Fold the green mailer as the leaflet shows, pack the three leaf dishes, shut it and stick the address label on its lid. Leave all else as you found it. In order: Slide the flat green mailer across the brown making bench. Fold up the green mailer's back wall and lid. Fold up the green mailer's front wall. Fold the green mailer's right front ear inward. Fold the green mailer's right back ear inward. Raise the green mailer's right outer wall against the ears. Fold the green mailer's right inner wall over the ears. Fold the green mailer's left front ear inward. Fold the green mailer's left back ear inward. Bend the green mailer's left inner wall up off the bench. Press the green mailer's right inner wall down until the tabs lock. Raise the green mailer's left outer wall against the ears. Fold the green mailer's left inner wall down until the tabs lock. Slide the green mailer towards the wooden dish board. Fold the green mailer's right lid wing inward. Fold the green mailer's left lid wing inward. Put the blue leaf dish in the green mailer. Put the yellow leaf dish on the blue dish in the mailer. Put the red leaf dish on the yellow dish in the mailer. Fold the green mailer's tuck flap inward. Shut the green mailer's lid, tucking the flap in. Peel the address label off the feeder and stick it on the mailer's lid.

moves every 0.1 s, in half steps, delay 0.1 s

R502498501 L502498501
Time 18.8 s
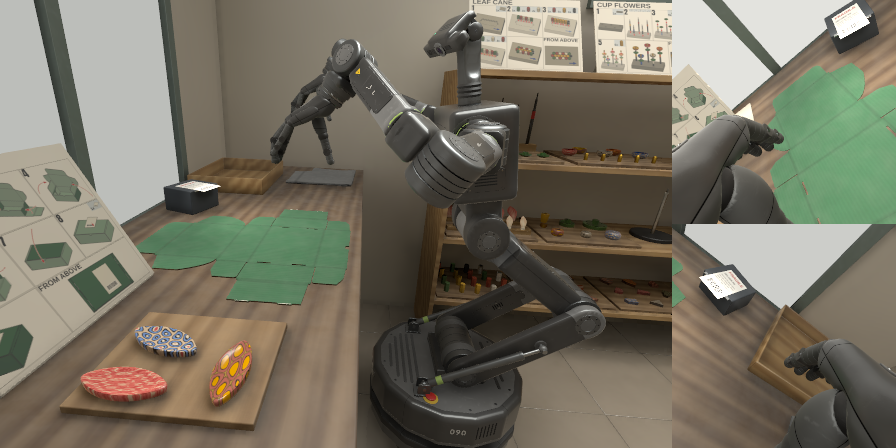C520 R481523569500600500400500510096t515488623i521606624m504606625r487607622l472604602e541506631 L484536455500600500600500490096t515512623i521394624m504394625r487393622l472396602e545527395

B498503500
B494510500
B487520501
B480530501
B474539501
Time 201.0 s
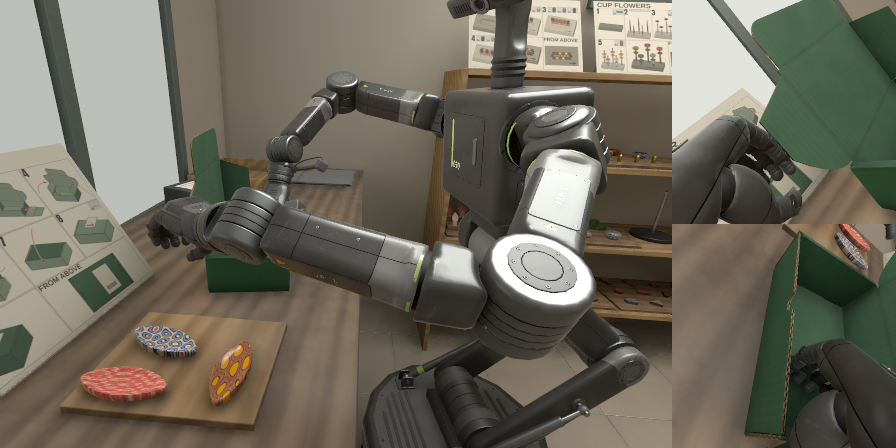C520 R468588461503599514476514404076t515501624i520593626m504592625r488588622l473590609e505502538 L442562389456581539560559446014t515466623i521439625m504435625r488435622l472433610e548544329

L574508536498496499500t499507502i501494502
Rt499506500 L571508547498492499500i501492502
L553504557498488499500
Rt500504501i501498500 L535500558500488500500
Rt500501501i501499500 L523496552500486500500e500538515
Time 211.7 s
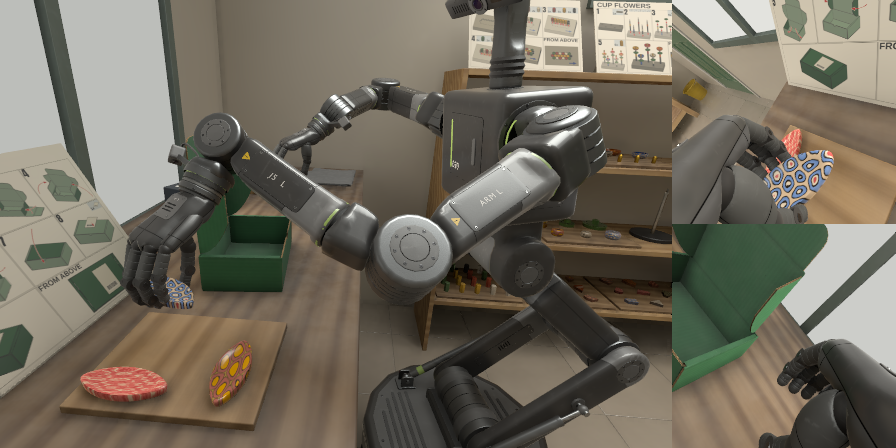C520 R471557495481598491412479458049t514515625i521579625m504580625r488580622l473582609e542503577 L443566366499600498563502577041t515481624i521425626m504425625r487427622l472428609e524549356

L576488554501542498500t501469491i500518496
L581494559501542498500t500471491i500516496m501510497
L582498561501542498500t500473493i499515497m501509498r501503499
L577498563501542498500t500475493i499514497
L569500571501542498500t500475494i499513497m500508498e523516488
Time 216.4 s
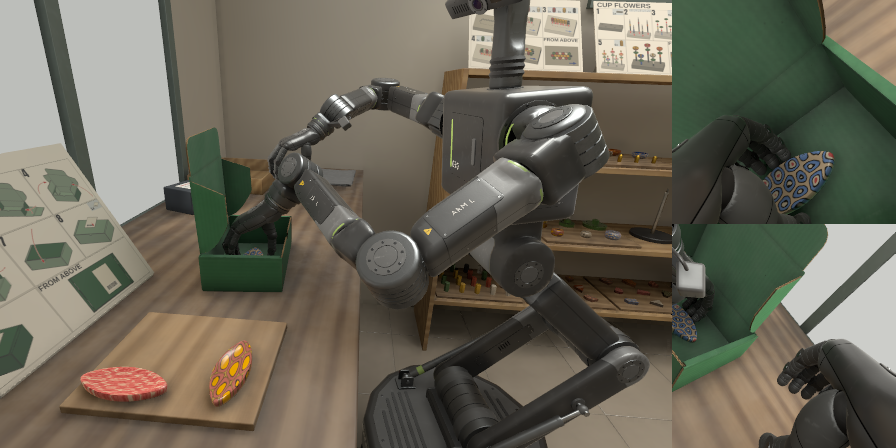C520 R471557495481598491412479458049t514515625i521579625m504580625r488580622l473582609e541503577 L457588437499600500600501504055t515489625i521419626m504420626r487420622l472418609e524562374

L531396481i500499500r500499500l500499500
L540412456l500499500
L547436431m500499500r500499500e509480442
L548462408
L550478400
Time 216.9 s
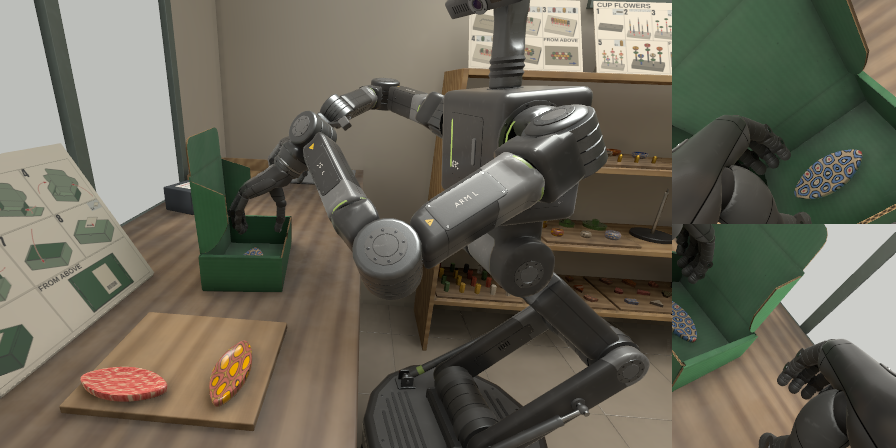C520 R471557495481598491412479458049t514515625i521579625m504580625r488580622l473582609e541503577 L464567430498600500600502504055t515488625i521418626m504419626r487418622l473416609e522556369

L552488394
L546488394t500501500i500499500m500499500r501499500l500499500
L520490388499502497500
L494490383499506497500i500498500m500499500r500498500l500499500
L480492379500506500500
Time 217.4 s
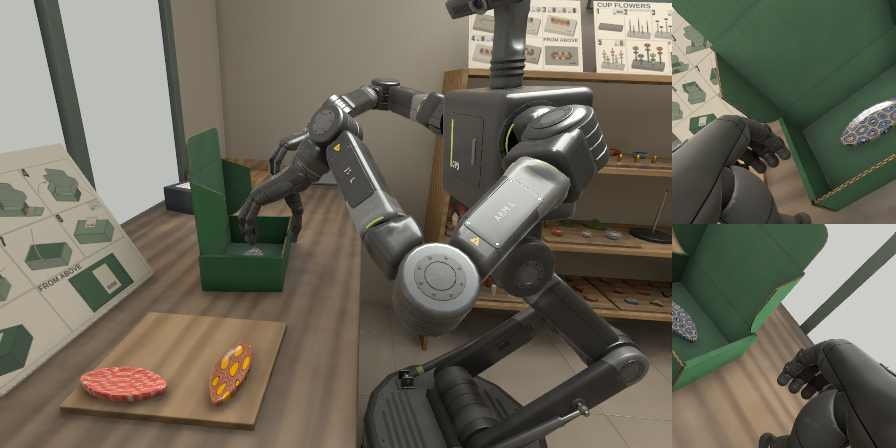C520 R471557495481598491412479458049t514515625i521579625m504580625r488580622l473582609e541503577 L473563406498600500600502503056t515489625i521418626m504417625r488417622l472415609e534556348

L483492378500506500500t500501500m500499500l500499500e562474427
L490494377500506500500
L494496377500508500500
L496500378500508500500
L497500376499506502500t500501500m500499500r500499500
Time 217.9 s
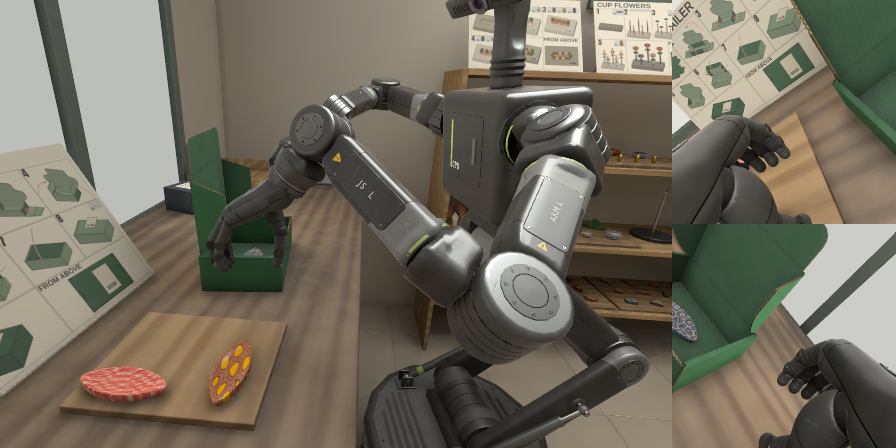C520 R471557495481598491412479458049t514515625i521579625m504580625r488580622l473582609e541503577 L470562377499600500600501498058t515490625i521416626m504416625r487416622l472414609e548550332

L498500378499506502500
L499500385500506500500
L500498428
L501498470
hold
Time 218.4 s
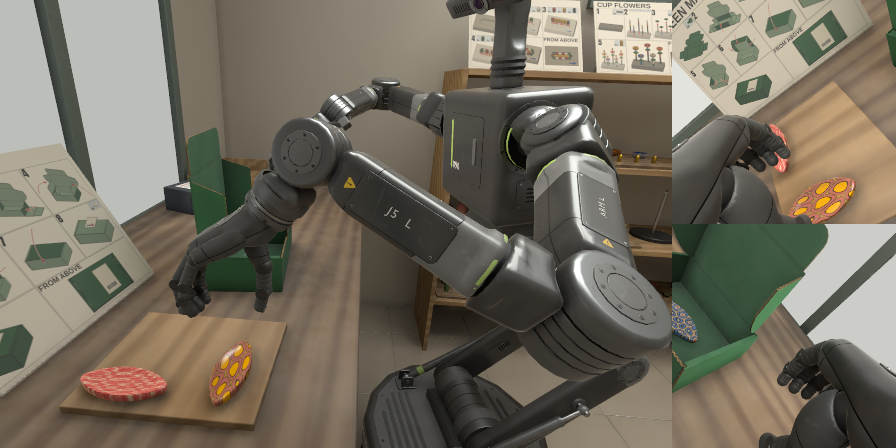C520 R471557494481598491412479458049t514515625i521579625m504580625r488580622l473582609e541503577 L469563350499600500600501493059t515490625i521416626m504416625r487415622l472414609e560545323

hold
hold
hold
hold
L501496503
hold
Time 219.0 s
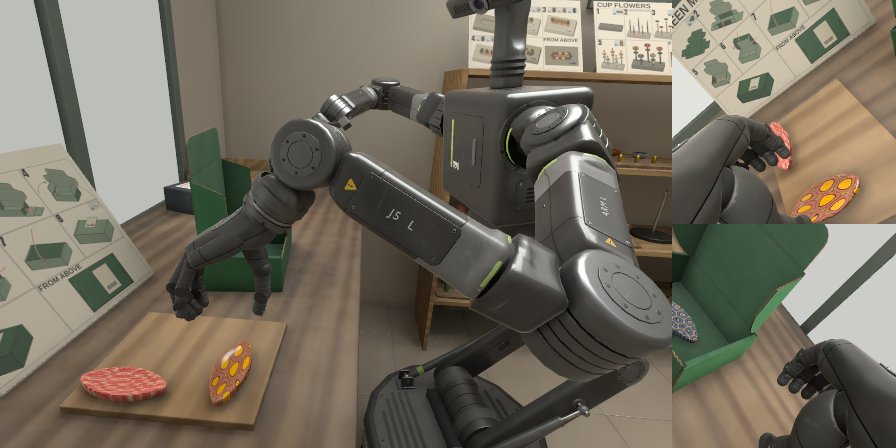C520 R471557494481598491412479458049t514515625i521579625m504580625r488580622l473582609e541503577 L468563350499600500600501493059t515491625i521416626m504416625r487415622l472414609e561545323

hold
hold
L502540501500504500500
L500582500500508500500
L503604499500508500500
L501592498499506502500
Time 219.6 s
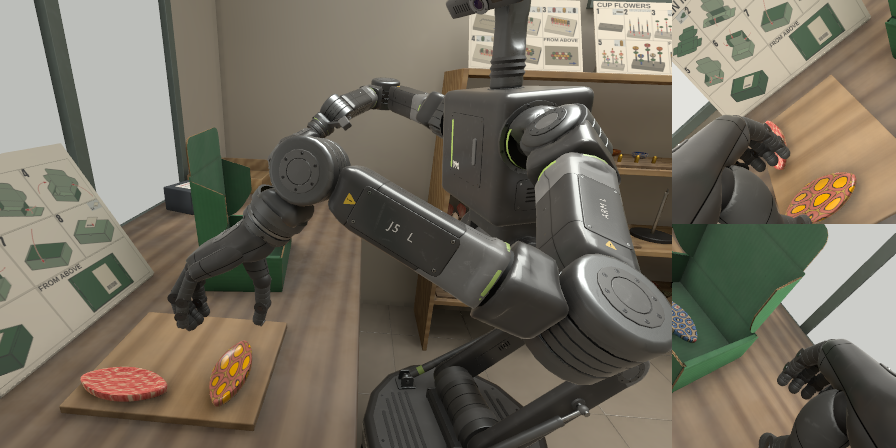C520 R471557495481598491412479458049t514515625i521579625m504580625r488580622l473582609e541503577 L468570350499600500600501490060t515491625i521416626m504416625r487415622l472414609e562547323

L503576499
L502562501500502500500
L503536499
hold
hold
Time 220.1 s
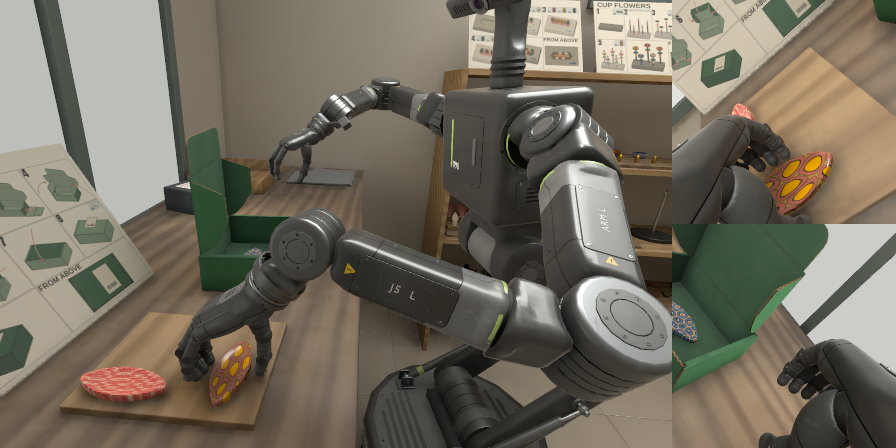C520 R471557494481598491412479458049t514515625i521579625m504580625r488580622l473582609e541503577 L468587350499600500599501487060t515491625i521416626m504416625r487415622l472414609e566553324

L502500501t500498500i500502500m500503500r500503500l500503500
Lt500492500i500508500m500509500r500508500l500508500
Lt500488500i500512500m500512500r500512500l500512500
Li500505500m500505500r500505500l500504500
Li499500500m500505500r500505500l500504500
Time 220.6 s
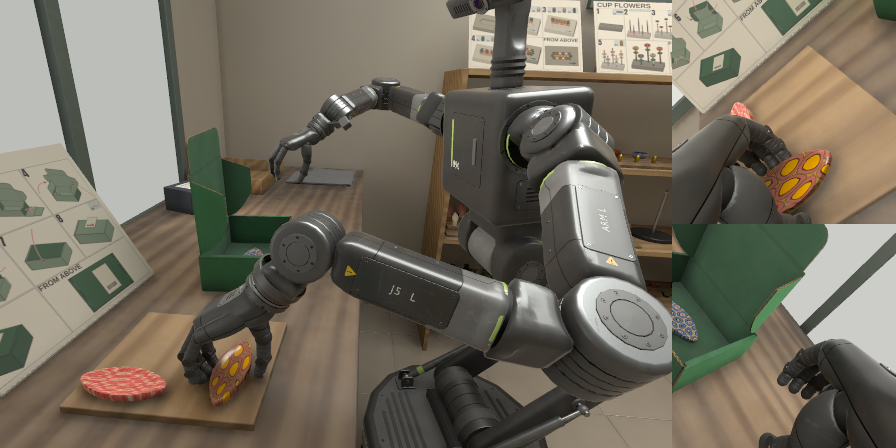C520 R471557495481598491412479458049t514515625i521579625m504580625r488580622l473582609e541503577 L468587350499600500599501487048t515487625i521424626m504424626r487423622l472422609e566553324

Lt501486497i499508498m500503498r500505500l500504500
Lt502470492i499518496m500509497
Lt504458485i500524493m501512496
Lr501507498
Lt504458484i499525493m501515496l500504500
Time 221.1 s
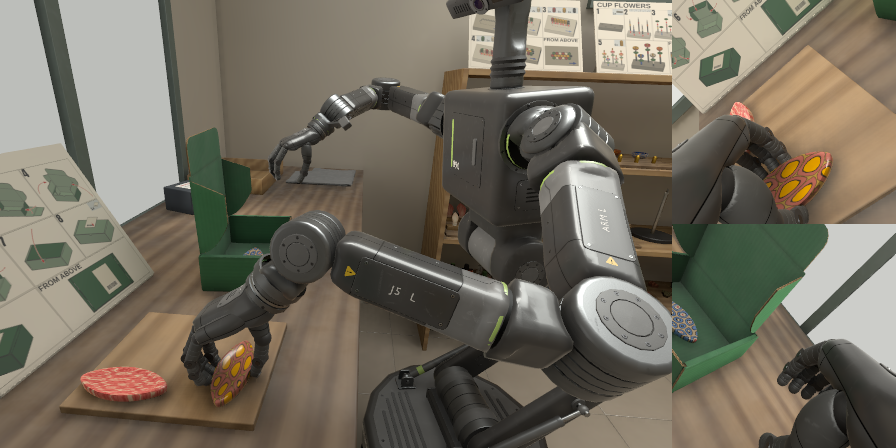C520 R471557494481598491412479458049t514515625i521579625m504580625r488580622l473582609e541503577 L468588350499600500599501487040t516482624i521427625m504426625r487428622l472428609e566553324

Lt503461486i499524493
Lt502466489i499521495m500513497r500505499
Lt501471492i499518496m500510498r500504499
Lt501477495i499514497m500508498r500503499
L502478501t500484497i499510498m500506499r500502500
L502440501t500488498i500509499m500505499
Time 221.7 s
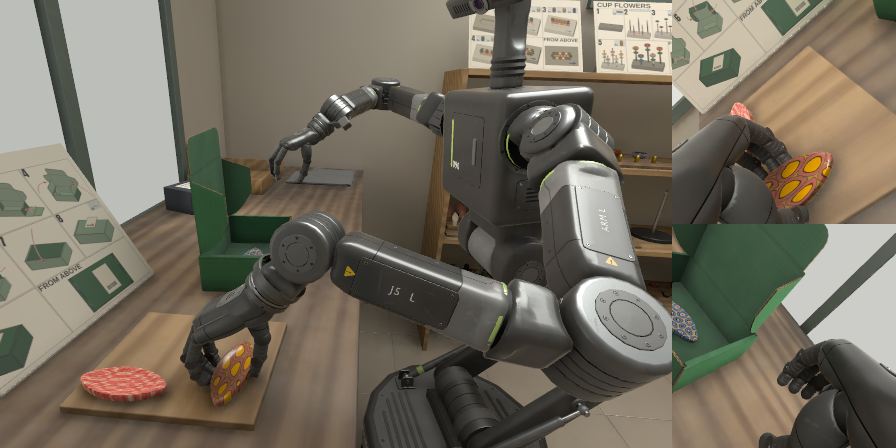C520 R471557494481598491412479458049t514515625i521579625m504580625r488580622l473582609e541503577 L468588350499600500599501487040t516482624i521427625m504427625r487429622l472432609e566553324

L500402504501496503500t499489498i500507499r501501500
L501384513499494502500t500485498i500509499m500506499r501502499
L504398539500492500500t500479496i499512498m500507498r500503499
L507426576500492500500t501475495i499513497m500508498r500503499
L509460605500492500500
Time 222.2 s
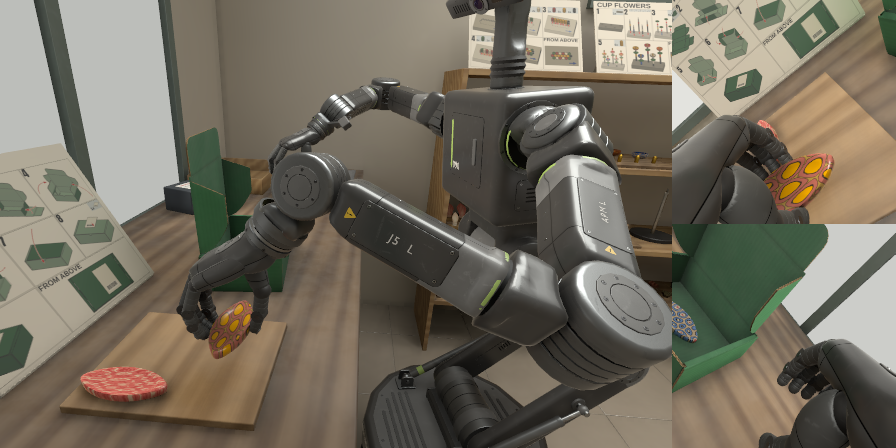C520 R471556494481598491412479458049t514515625i521579625m504580625r488580622l473582609e541503577 L468569353498600500600502490041t515484624i521428626m504427626r488429621l472432609e561548324

L507482620500492500500t501477495i500512497m501507498
L509494620500492500500t501478495r500502500
L507498624500492500500
L508498622500492500500
L506500623500494500500
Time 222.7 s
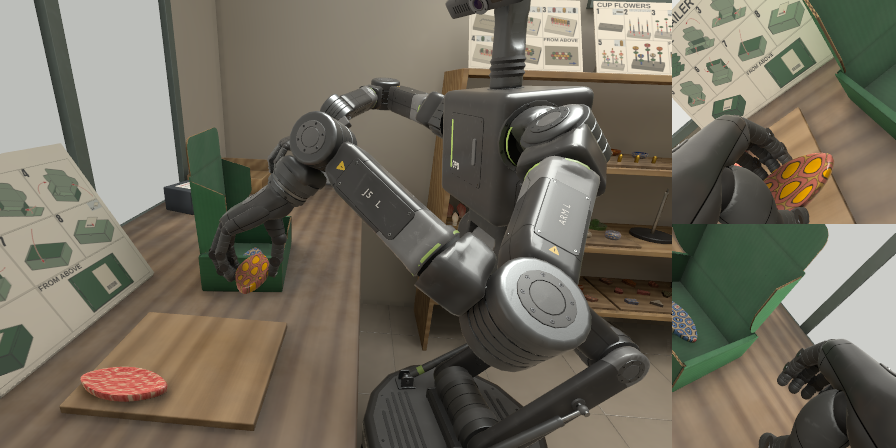C520 R471557495481598491412479458049t514515625i521579625m504580625r488580622l473582609e541503577 L470564379498600500600502497041t515483624i521428626m504427625r487429622l472432609e548552333

L504502622500494500500e430514572
L499504623500494500500
L489504620500494500500
L477504615
L465502611
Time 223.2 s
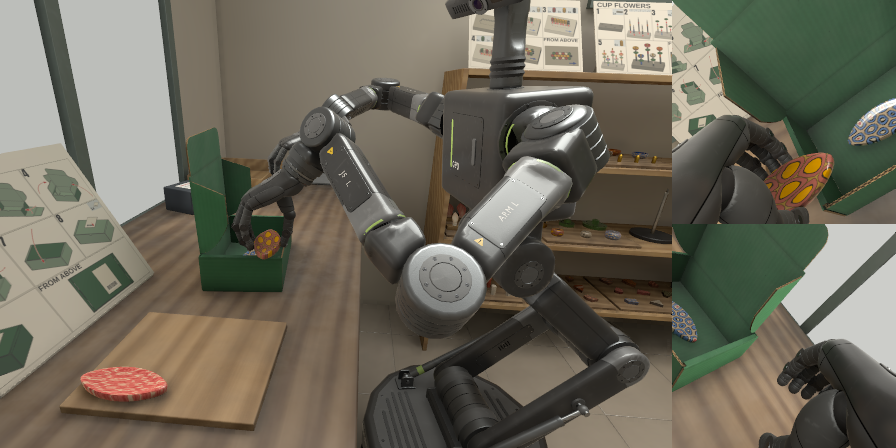C520 R471557495481598491412479458049t514515625i521579625m504580625r488580622l473582609e541503577 L470565408499600499600501503041t515483624i521428626m504427625r487429622l472432609e532556351

L457502610
L454512602
L456534588
L463562562e493514549
L475586530e511528520
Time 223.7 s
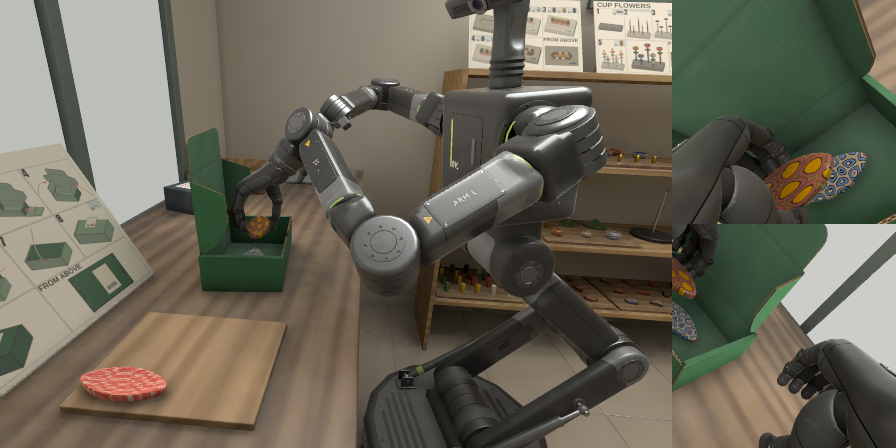C520 R470557495481598491412479458049t514515625i521579625m504580625r488580622l473582609e541503577 L460568434499600499600501503041t515483624i521428626m504427625r487429622l472432609e520555373

L487590505e522534501
L498572495e522532495
L501544494e515520496
L503518497e508510497
Le503502499
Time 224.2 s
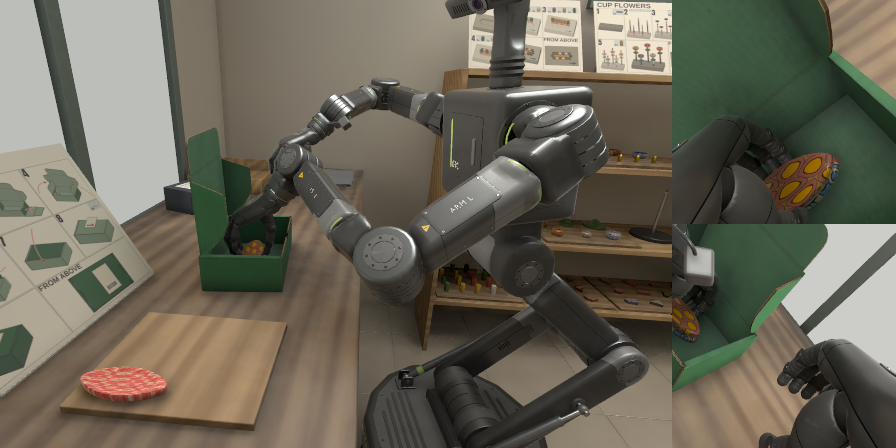C520 R471557495481598491412479458049t514515625i521579625m504580625r488580622l473582609e541503577 L457586438499600499600501503041t515483624i521428626m504427625r487429622l472432609e523561375

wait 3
L501498498
Lt500488498i500506499m500504499r500502500
Lt500499500i500500501m500501500r500500501
Lt500501500i500499500m500499500r500499500l500499500
Lt500501500i500498500m500498500r500498500l500498500
Lt500501500i500498499m500497500r500497499l500497500
Lt500502500i500497500m500497500r500496500l500496500
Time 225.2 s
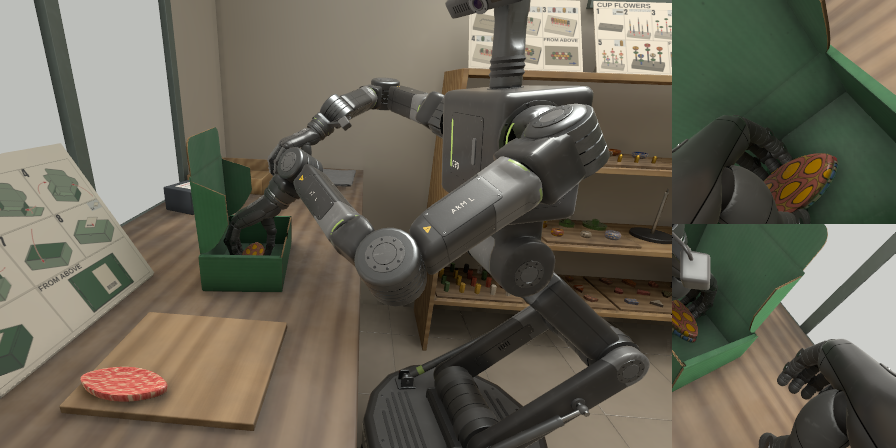C520 R471557495481598491412479458049t514515625i521579625m504580625r488580622l473582609e541503577 L456586438499600499600501503045t515486624i521426626m504426626r487428622l472431609e524561375

Lt500504500i500494500m500494500r500492500l500490500
Lt500502500m500496500l501490500
Lt500499500l500492500
hold
L503480497
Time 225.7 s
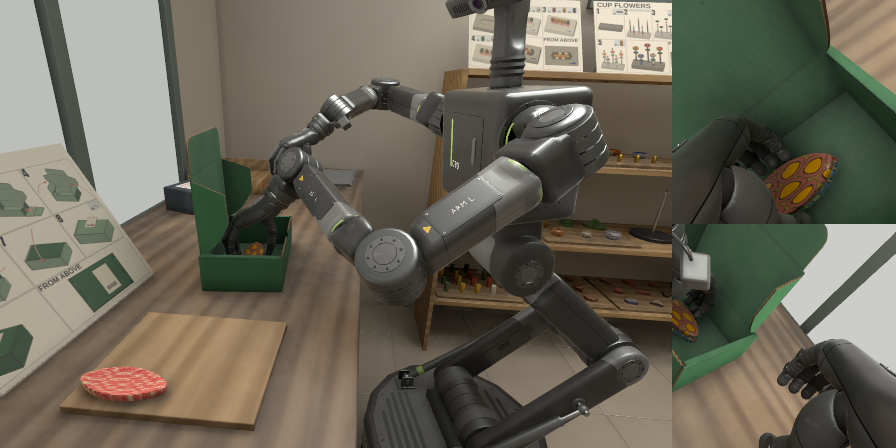C520 R471557495481598491412479458049t514515625i521579625m504580625r488580622l473582609e541503577 L456586438499600499600501503053t515488624i521420626m504420626r487420622l473419610e524561375

L506448496
L515416491t500501500i500499500m500499500r501499500l500499500
L529404485
L540414465m500499500r500499500l500498500
L547438440e505482450
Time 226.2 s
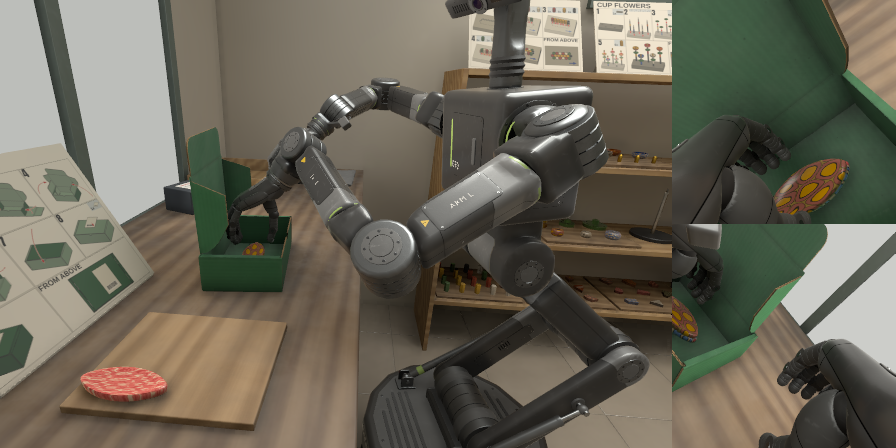C520 R470557495481598491412479458049t514515625i521579625m504580625r488580622l473582609e541503577 L459574436498600499600502503053t515488624i521419626m504419626r488419622l472417610e521557374

L548460419m500499500r500499500
L547478405
L546486402
L547490401
L536490406500490500500t500501500i500499500m500499500r500499500
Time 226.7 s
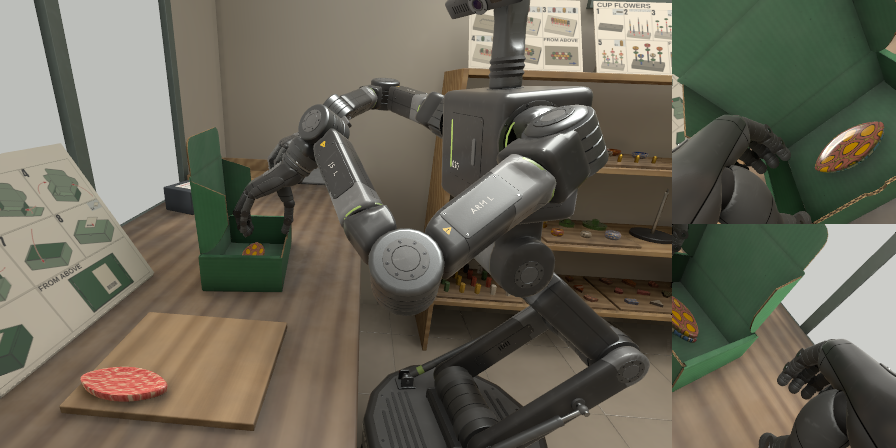C520 R471557495481598491412479458049t514515625i521579625m504580625r488580622l473582609e541503577 L469565418498600500600502503054t515488624i521419626m504418626r488418622l472415610e527556359

L514492412500474500500
L492492417500462500500i500498500l501499500
L482494419499456497500t500501500e510486478
L477494419498456499500e506484481
L475492420500456500500
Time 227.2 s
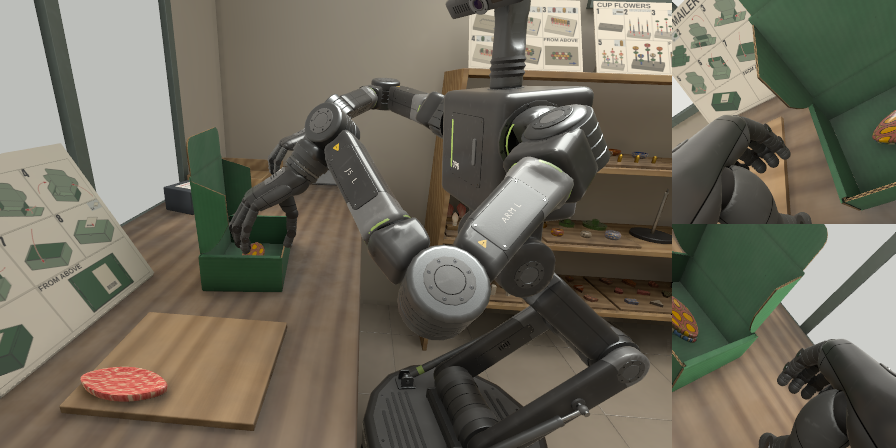C520 R471557495481598491412479458049t514515625i521579625m504580625r488580622l473582609e541503577 L471563398499600499597502524056t515489624i521417626m504417626r488417622l473414610e534556347

L469494424500456500500m500499500r500499500
L466496430500456500500
L464498435497456501500
L459498435499456502500
L457498434499456502500
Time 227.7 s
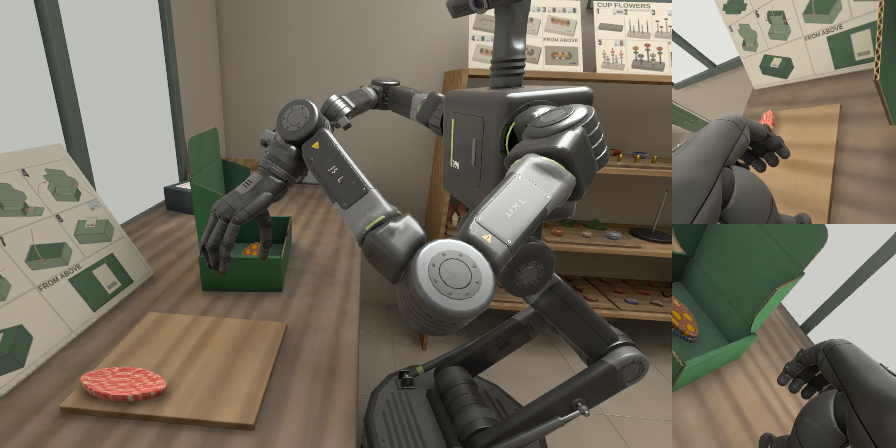C520 R471557495481598491412479458049t514515625i521579625m504580625r488580622l473582609e541503577 L464562380499600499582501557057t515489624i521417626m504417626r488416622l473414610e534553346

L455498434499456502500
L455500434498456499500t500501500r500499500l500499500
L453498435499456502500
L453498435499456502500
L455498435499456502500
